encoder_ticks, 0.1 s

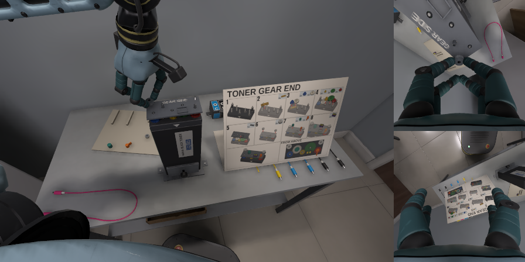R joints 158 49 -116 94 -45 115 135, 363 -250 496, 0 0 -100, 0 100 0, 112, tips 19 -66 131, 19 66 131, -19 66 131, -19 -66 131. L joints 134 49 -106 118 -67 104 -131, 382 212 340, 7 25 -97, -96 28 0, 12, tips 19 14 130, 19 -15 131, -19 -6 128, -19 6 128. Torso joints 622. Base. Camera 126 19 594, 59 15 -80, 25 -97 0
3845,2602,731,3116,1535,3355,3586,112,19,-66,131,19,66,131,-19,66,131,-19,-66,131,3569,2605,845,3395,1288,3236,554,12,19,14,130,19,-15,131,-19,-6,128,-19,6,128,622,0,0,2048

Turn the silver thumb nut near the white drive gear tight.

3845,2604,731,3118,1535,3354,3587,112,19,-66,131,19,66,131,-19,66,131,-19,-66,131,3552,2646,883,3440,1239,3203,278,0,19,6,127,19,0,125,-19,1,125,-19,-1,125,622,0,0,2048
